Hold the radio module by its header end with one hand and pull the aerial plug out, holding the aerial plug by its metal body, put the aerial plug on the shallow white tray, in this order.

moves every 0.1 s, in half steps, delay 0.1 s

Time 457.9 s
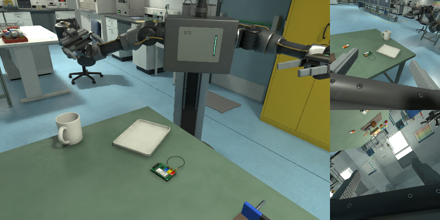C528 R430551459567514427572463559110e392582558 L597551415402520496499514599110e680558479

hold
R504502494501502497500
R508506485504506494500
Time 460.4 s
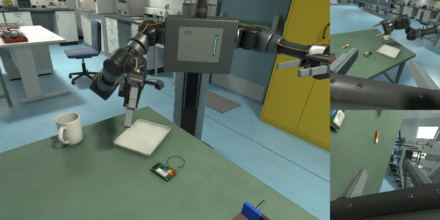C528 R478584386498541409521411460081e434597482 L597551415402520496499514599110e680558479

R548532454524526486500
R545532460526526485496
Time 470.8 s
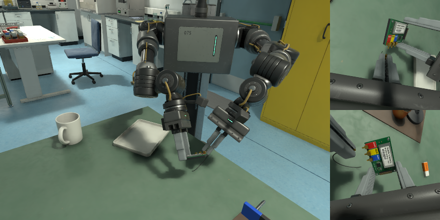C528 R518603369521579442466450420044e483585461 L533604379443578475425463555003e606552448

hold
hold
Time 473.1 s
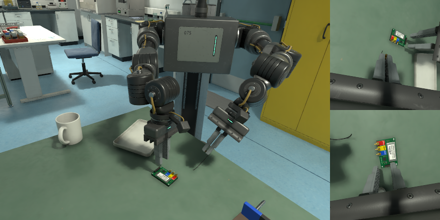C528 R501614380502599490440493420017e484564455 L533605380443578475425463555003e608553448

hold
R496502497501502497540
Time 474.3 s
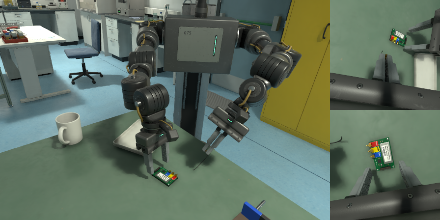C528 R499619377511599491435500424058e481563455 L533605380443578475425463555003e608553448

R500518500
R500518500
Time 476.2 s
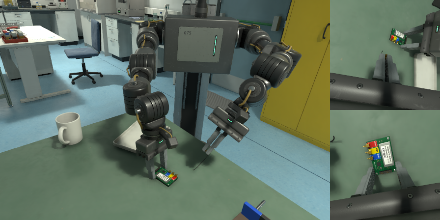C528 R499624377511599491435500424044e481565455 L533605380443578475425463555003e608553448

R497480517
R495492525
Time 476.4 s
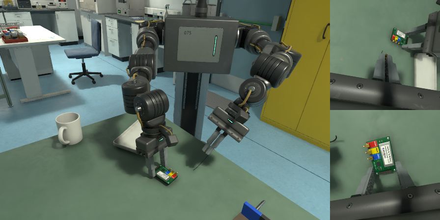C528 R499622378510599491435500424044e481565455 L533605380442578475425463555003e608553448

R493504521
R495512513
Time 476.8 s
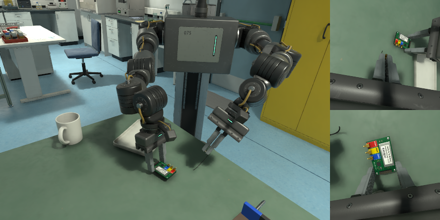C528 R498622382511599491435500424044e479570456 L533605380443578475425463555003e608553448

R501510502
hold
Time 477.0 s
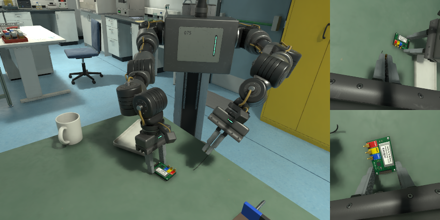C528 R498624382510599491435500424044e479571457 L533605380443578475425463555003e608553448

hold
hold
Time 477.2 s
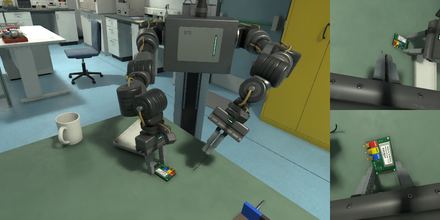C528 R498624382511599491435500424044e479571457 L533605380443578475425463555003e608553448

hold
R500500500500500500515
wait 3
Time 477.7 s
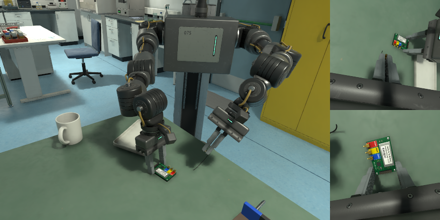C528 R498624382511599491435500424045e479571457 L533605380443578475425463555003e608553448

hold
hold
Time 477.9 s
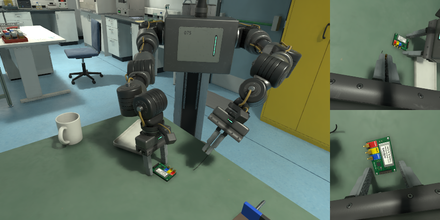C528 R498624382511599491435500424059e479571457 L533605380443578475425463555003e608553448

R500490500 L495496507499500498500
R500476500 L484490517496502497500
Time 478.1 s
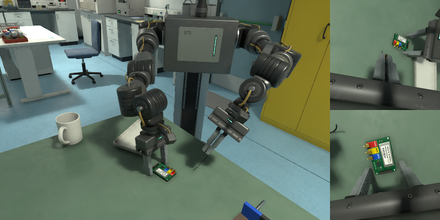C528 R498624382511599491435500424059e479571457 L533605380443578475425463555003e608553448

R493458499497502499507 L470482530496504496500
R478442495496504500500 L458476545494506492500
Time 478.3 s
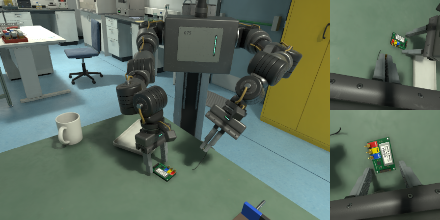C528 R498621382511599491435500424059e479570456 L531604382443578474425465556003e608553448

R454442487491508500513 L443470557492506488500
R425456479485512501500 L433470567489508487500
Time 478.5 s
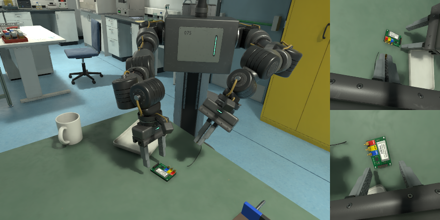C528 R495614381511599488434498425059e479568456 L526601387445579473425469559003e608552448

R404470474480516501519 L425474569488508486500
R399474472478518500500 L422480568490508485500
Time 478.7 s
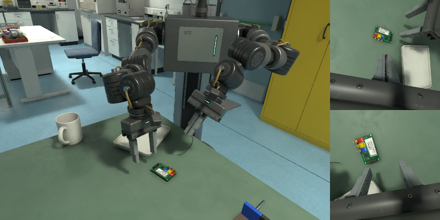C528 R486610378509598482430493429059e475567456 L519598395448581471426475562003e605550448

R401474471478518500525 L417486566490510485500
R402472473479516502500 L416494564488510486500
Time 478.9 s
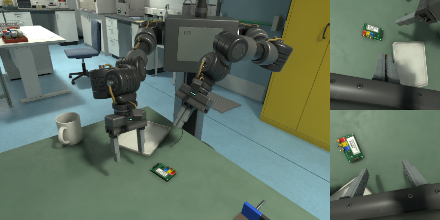C528 R475608375508596473425488435080e469569457 L510596402452582470426481565003e599548448

R407474475480516501504 L415498562488510486500
R417478476482514500500 L414500560488508486500
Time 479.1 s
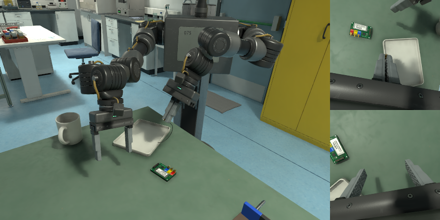C528 R465604372506594465422483440088e464570458 L501596408456584468428488569003e591545450

R435482481487512500500 L422516554489508487500
R454486487489508501500 L435546545491506491500
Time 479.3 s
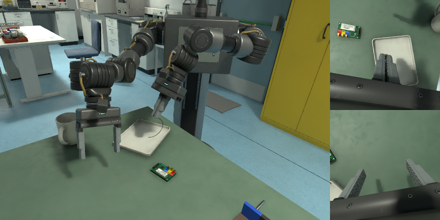C528 R456602370504591460419480446088e459570459 L492596415459584466430495571003e581543452

R473492491494506501500 L461574528495504494500
L486588512
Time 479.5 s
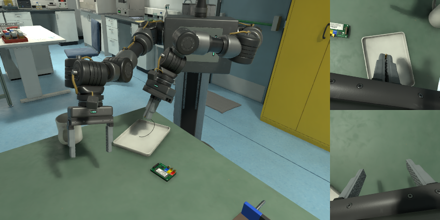C528 R452601369503590457417478448088e456570460 L485602419461585464431499573003e573545455

R499498498498500501503 L496584502
L502568499
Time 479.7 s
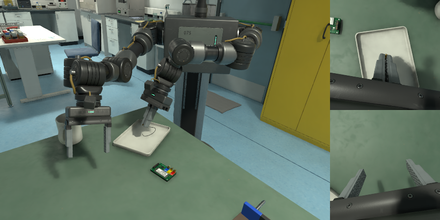C528 R451601368502590456417478449088e455570460 L485612420462585464432500573003e571550456

L503548501
L501534502
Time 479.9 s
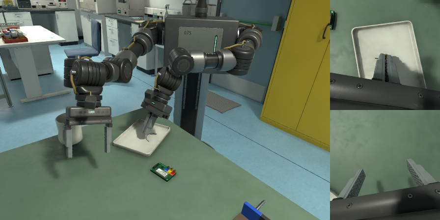C528 R451601368502590456417477449091e455571460 L485618419461585464432500573003e571555456

L500522500
hold
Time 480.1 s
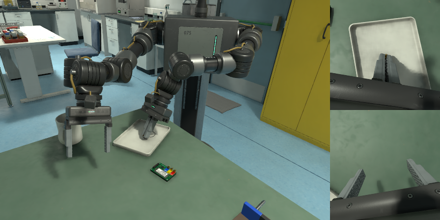C528 R451601369502590456417477449091e455571460 L485622420461585464432500573003e572557456

hold
hold
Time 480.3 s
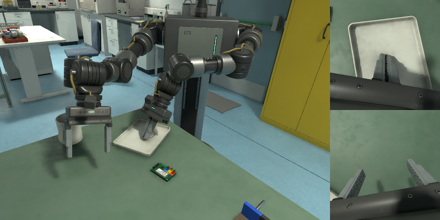C528 R451601368502590456417477449091e455571460 L485622419461585464432500573003e571558456

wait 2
L503498501
hold
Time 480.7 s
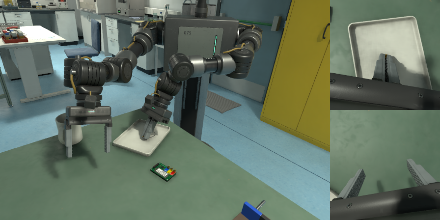C528 R451601369502590456417477449091e455571460 L485622419461585464432500573003e571558456

L502498499
hold
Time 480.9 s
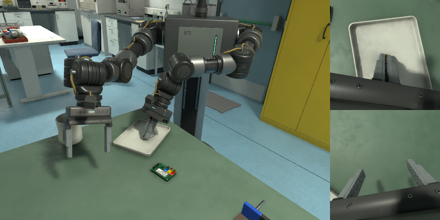C528 R451601368502590456417477449091e455570460 L485622420461585464432500573003e572558456

hold
L500500500500500500510
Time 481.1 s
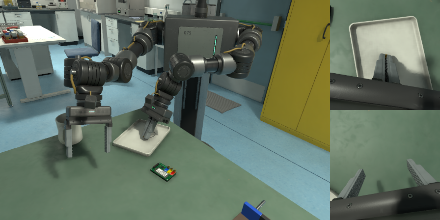C528 R451601368502590456417477449091e455570460 L485622419461585464432500573003e572558456

hold
hold
hold
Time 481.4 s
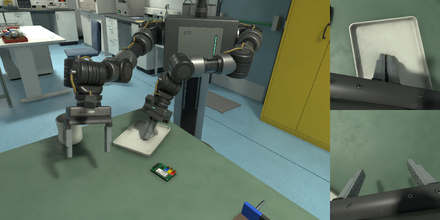C528 R451601368502590456417477449091e455570460 L485622419461585464432500573006e572558456

L501498502500500500505
L502484504
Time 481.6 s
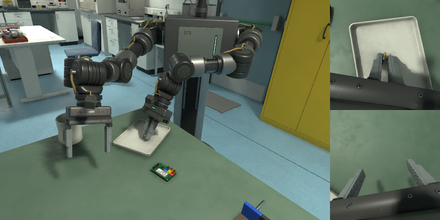C528 R451601368502590456417477449091e455570460 L485622419461585464432500573013e572558456

L504468504500500500521
L508448507
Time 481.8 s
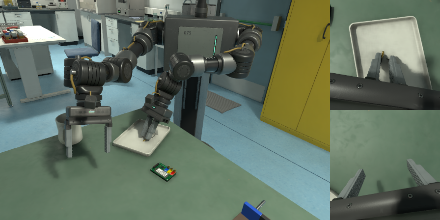C528 R451601368502590456417477449091e455570460 L485621420461585464432500573018e572557456

L512434512500500500528
L514428515
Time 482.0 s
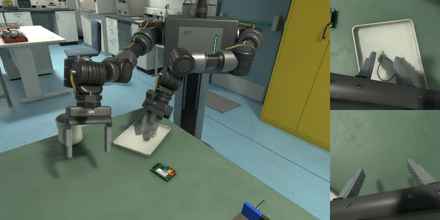C528 R451601368502590456417477449091e455570460 L486616420461585464432500573039e573554455

L516434514500500500517
L512448510e507460496
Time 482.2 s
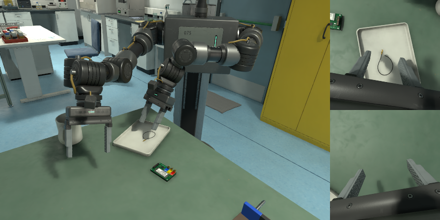C528 R451601368502590456417477449091e455570460 L487608422461585464432500573060e575550455

L508464507e504462498
L504482504e504472500
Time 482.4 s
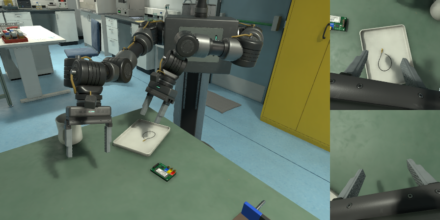C528 R451601369502590456417477449091e455571460 L489602423461585464432500573070e576546454

Le500488500
hold
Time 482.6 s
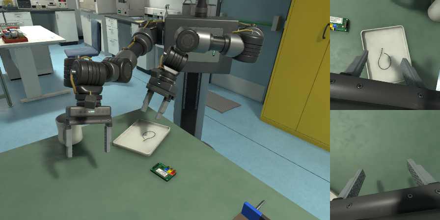C528 R451601368502590456417477449091e455570460 L489600424461585464432500573070e576542454

hold
hold
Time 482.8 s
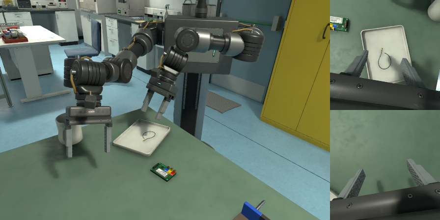C528 R451601369502590456417477449091e455571460 L489600424461585464432500573070e576542454

hold
hold
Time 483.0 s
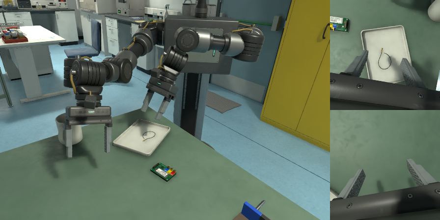C528 R451601368502590456417477449091e455571460 L489600424461585464432500573070e576542454

hold
hold
